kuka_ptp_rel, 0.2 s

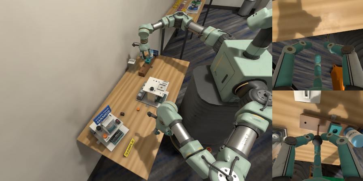R joints 101 50 -106 80 -113 101 -53, 558 -369 169, 0 0 -100, -63 -78 0, 21, tips 0 -18 146, 15 9 147, -17 10 146. L joints 90 57 -93 120 -125 107 -61, 420 273 141, 0 0 -100, 0 -100 0, 34, tips 0 25 147, 22 -12 147, -22 -13 147. Torso joints 305. Base. Camera 494 548 884, 11 -60 -79, -99 -9 -7

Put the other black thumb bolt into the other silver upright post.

R: PTP_REL {A1 0.81, A2 -0.02, A3 -0.10, A4 0.08, A5 0.04, A6 0.78, A7 -0.31}
R: GRIP(5.4)
R: SET_thumb({thumb_x 0.0, thumb_y 6.1, thumb_z -3.8})
R: SET_index({index_x -7.3, index_y -3.9, index_z -6.2})
R: SET_middle({middle_x 8.1, middle_y -4.1, middle_z -5.9})
L: PTP_REL {A1 0.00, A2 0.04, A3 0.01, A4 0.05, A5 0.00, A6 0.00, A7 0.01}
L: GRIP(34.1)
